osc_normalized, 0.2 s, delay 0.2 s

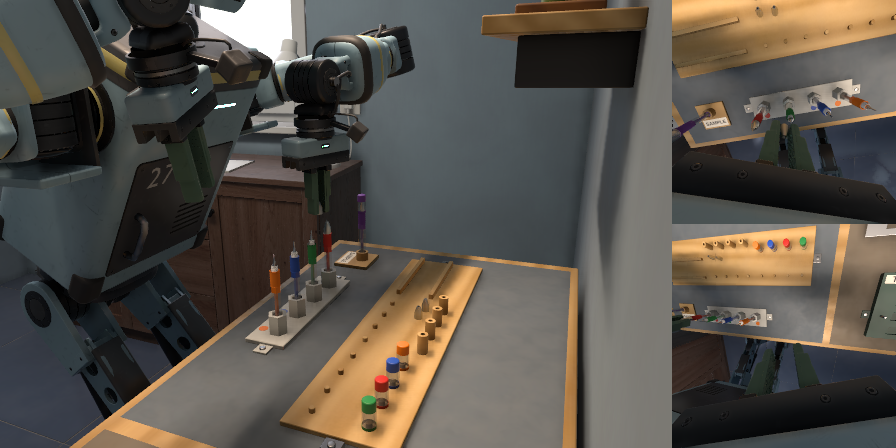R 357 -279 283, 0 25 -97, 24 -94 -24, 26. L 354 39 174, 0 1 -100, -41 -91 -1, 12. Base. Camera 742 -757 414, -39 87 -30, 92 40 -2

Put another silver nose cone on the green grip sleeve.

[0.000, 0.000, 0.000, 0.000, 0.000, 0.000, 0.53, -0.006, -0.004, -0.037, 0.000, 0.000, 0.000, 1.00, 0.000, 0.000, 0.000]
